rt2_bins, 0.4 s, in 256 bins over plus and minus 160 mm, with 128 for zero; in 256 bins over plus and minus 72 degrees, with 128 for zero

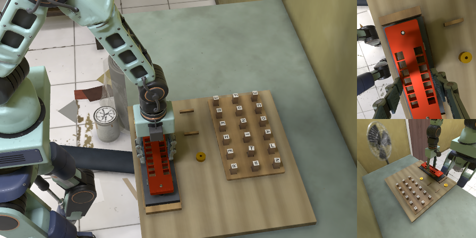R 370 -74 77, 0 1 -100, 100 1 0, 61. Base. Camera 324 -823 1162, 9 62 -78, 99 -15 0

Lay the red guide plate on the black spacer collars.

0 128 127 122 128 128 128 160 128 128 128
